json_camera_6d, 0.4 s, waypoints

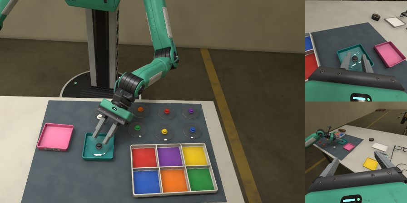R -621 -241 857, 57 80 -19, -71 37 -60, 110. L -173 122 879, -48 87 -12, -86 -44 27, 32. Camera 790, 11 -68 -73
{"right": {"position": [-0.621, -0.241, 0.857], "rotation": [0.407, -0.472, -0.782, -0.713, 0.371, -0.595], "gripper": 0.110}, "left": {"position": [-0.173, 0.122, 0.879], "rotation": [-0.184, -0.231, -0.955, -0.856, -0.440, 0.271], "gripper": 0.032}}

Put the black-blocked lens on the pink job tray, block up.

{"right": {"position": [-0.620, -0.241, 0.857], "rotation": [0.408, -0.472, -0.781, -0.713, 0.370, -0.596], "gripper": 0.110}, "left": {"position": [-0.180, 0.140, 0.886], "rotation": [-0.183, -0.233, -0.955, -0.856, -0.440, 0.271], "gripper": 0.032}}
